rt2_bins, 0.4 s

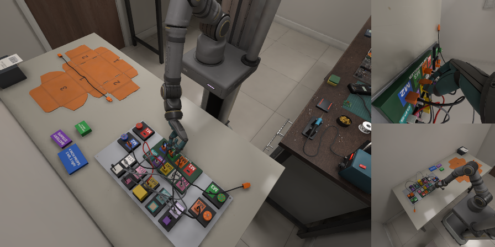R 518 206 56, 71 8 -70, -6 100 6, 5, tips 16 26 104, 13 51 106, 6 37 53. Base. Camera 748 437 696, -45 -36 -82, -67 74 5

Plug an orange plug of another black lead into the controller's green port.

0 128 128 128 128 128 128 255 128 128 128 128 128 128 128 128 128 128 128 128
